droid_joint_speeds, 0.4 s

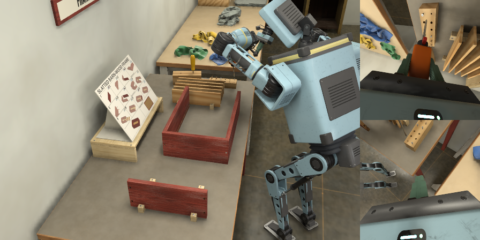R joints 116 32 -75 58 112 -85 -66, 655 -190 181, -1 57 -82, 100 2 0, 0. L joints 144 18 -110 100 -110 75 -64, 605 60 216, 64 9 -76, -39 89 -23, 42. Torso joints 368. Base. Camera -982 1399 1117, 72 -43 -55, -53 -85 -3

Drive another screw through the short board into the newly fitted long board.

[0.00, 0.00, 0.00, 0.00, 0.00, 0.00, 0.00, 1.00, 0.02, -0.33, -0.01, -0.27, 0.15, 0.12, -0.52, 0.71, 0.000, 0.000, 0.000, 0.000]
